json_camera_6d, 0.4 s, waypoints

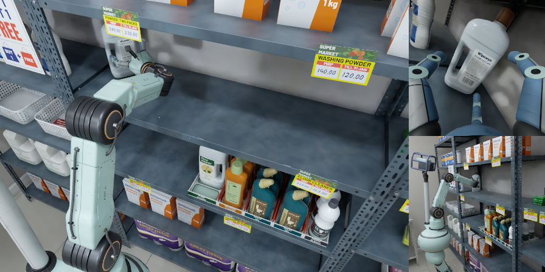R -287 -323 1136, -57 -57 60, 82 -39 41, 123, tips 0 -70 147, 60 35 147, -60 35 147. Base. Camera 1071, 0 -72 -69
{"arm": {"position": [-0.287, -0.323, 1.136], "rotation": [0.001, -0.726, -0.688, 0.823, -0.390, 0.412], "gripper": 0.123, "thumb": [0.000, -0.070, 0.147], "index": [0.060, 0.035, 0.147], "middle": [-0.060, 0.035, 0.147]}, "base": [0.000, 0.000, 0.000]}

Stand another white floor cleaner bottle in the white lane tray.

{"arm": {"position": [-0.293, -0.367, 1.179], "rotation": [-0.008, -0.725, -0.689, 0.823, -0.395, 0.407], "gripper": 0.124, "thumb": [0.000, -0.070, 0.147], "index": [0.061, 0.035, 0.147], "middle": [-0.060, 0.035, 0.147]}, "base": [0.000, 0.000, 0.000]}
